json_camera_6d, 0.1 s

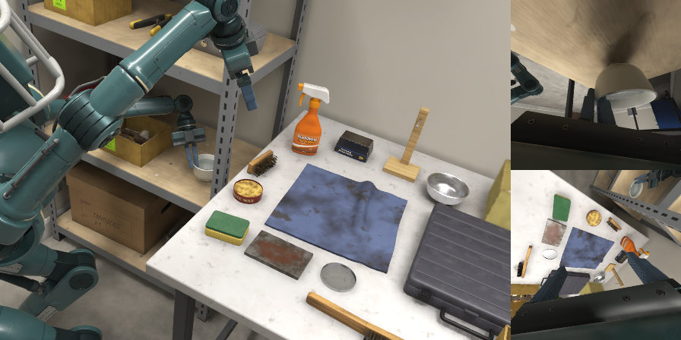R -23 -177 1022, 20 57 79, -25 -75 61, 110. L -209 -17 1678, 18 98 3, 97 -18 16, 7. Camera 1633, 14 -80 -58
{"right": {"position": [-0.023, -0.177, 1.022], "rotation": [-0.946, 0.325, 0.008, -0.253, -0.753, 0.607], "gripper": 0.110}, "left": {"position": [-0.209, -0.017, 1.678], "rotation": [-0.159, -0.001, 0.987, 0.970, -0.185, 0.156], "gripper": 0.007}}

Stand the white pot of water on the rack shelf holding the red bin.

{"right": {"position": [-0.023, -0.177, 1.022], "rotation": [-0.946, 0.325, 0.008, -0.253, -0.753, 0.607], "gripper": 0.110}, "left": {"position": [-0.206, -0.010, 1.691], "rotation": [-0.156, -0.007, 0.988, 0.970, -0.189, 0.152], "gripper": 0.000}}
